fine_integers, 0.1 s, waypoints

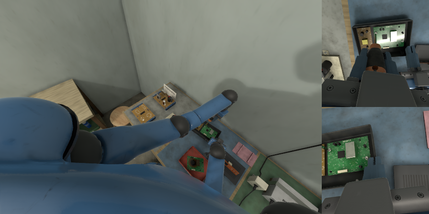R 445 -290 846, 62 -27 -74, -40 -92 0, 2. L 547 -208 969, 0 0 -100, -65 -76 0, 33. Base. Camera 98 21 1622, 54 17 -83, 30 -95 0
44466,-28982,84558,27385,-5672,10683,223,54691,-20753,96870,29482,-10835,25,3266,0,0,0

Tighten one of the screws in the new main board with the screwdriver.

44434,-28954,84558,27564,-5567,10476,0,54606,-20941,96853,31420,-121,24,2299,-16,-10,0
